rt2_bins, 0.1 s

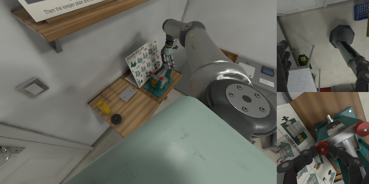R 561 -654 176, 0 0 -100, -98 18 0, 18, tips 0 -19 144, 23 103 128, 0 16 146, -23 103 129. L 294 468 577, 0 -2 -100, 0 -100 2, 126, tips 0 76 145, 23 -74 147, 0 -74 147, -23 -74 147. Base. Head -36 56. Camera 112 -43 767, 45 -32 -83, -59 -81 0

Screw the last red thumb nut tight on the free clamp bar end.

0 129 128 128 128 128 107 250 128 128 128 128 128 128 128 128 128 128 128 128 128 128 128 128 128 128 0 128 128 128 128 128 128 128 128 128 128 128 128 128 128 128 128 128
